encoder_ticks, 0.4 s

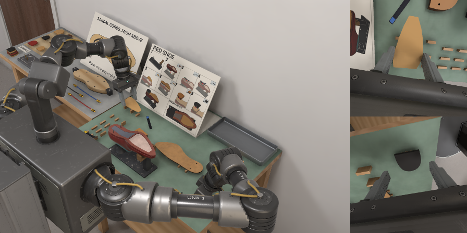R joints 96 63 -106 125 -64 5 62, 409 -311 873, 0 31 -95, -100 0 0, 82. L joints 100 28 -115 62 -69 29 29, 640 287 896, -3 -23 -97, -99 15 0, 56. Torso joints 690. Camera -370 -816 2063, 59 48 -65, 64 -77 1
3144,2762,843,3472,1317,2105,2753,82,3180,2361,737,2754,1266,2377,2376,56,690

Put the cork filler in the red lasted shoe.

3144,2762,843,3472,1317,2103,2753,82,3244,2386,808,3017,1249,2305,2606,46,690
